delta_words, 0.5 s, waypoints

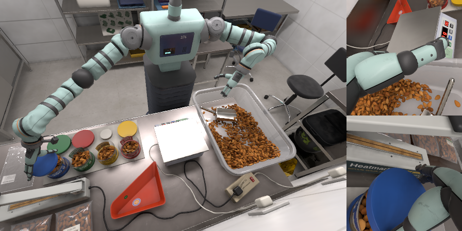R -504 717 223, 6 99 13, -46 15 -88, 81, tips 13 -14 102, 22 119 84, 3 111 100. L 304 572 568, -10 96 25, 44 -18 88, 26, tips 85 -31 68, 19 -68 88, 4 -71 93. Base. Camera 838, 6 82 56, 100 -7 0

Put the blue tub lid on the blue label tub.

R down 3 away 1 tipleft 1t499504502i500500500m500496502 L away 1 tipaway 0 open 1t500500500i500500500m500500501 B500500500
